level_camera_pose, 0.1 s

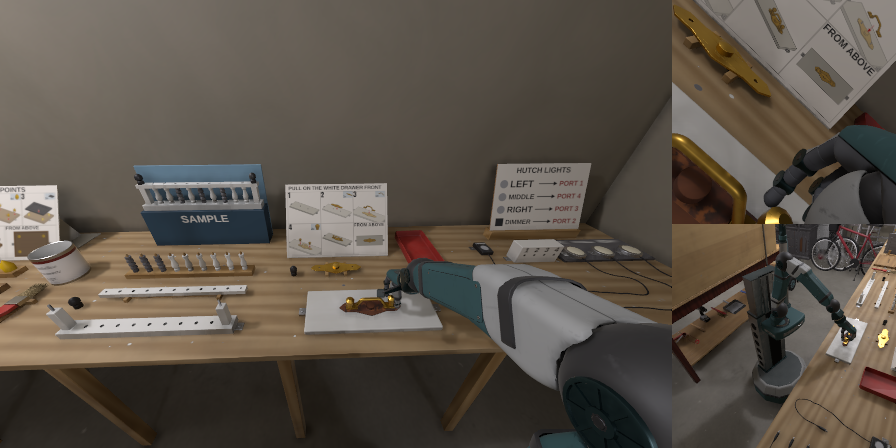R 171 549 467, 0 100 0, -1 0 100, 13, tips 5 28 125, 25 67 125, 7 44 69. Base. Head 12 31. Camera 1453, 0 52 86, 100 0 0
R543637367500600500499500600013t500500500i500500500m500500500 B500500500 E500500

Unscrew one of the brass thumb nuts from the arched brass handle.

R543637367500600500499500600017t510498500i490501500
